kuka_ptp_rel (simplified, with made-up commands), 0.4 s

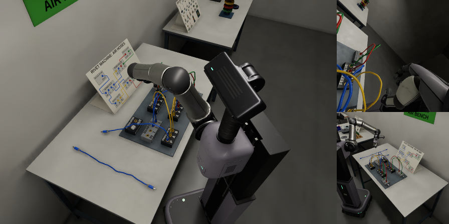R joints 155 -6 -57 116 -20 -84 116, 167 -407 322, -27 9 -96, -95 -16 26, 15, tips 14 20 90, 14 59 91, 6 36 62, -8 34 55. Torso joints 820. Base. Camera 417 399 1118, -21 -62 -76, -96 28 4

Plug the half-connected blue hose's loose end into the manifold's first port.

PTP_REL {A1 0.09, A2 1.45, A3 -0.42, A4 -9.15, A5 6.89, A6 -0.75, A7 -24.90}
GRIP(15.5)
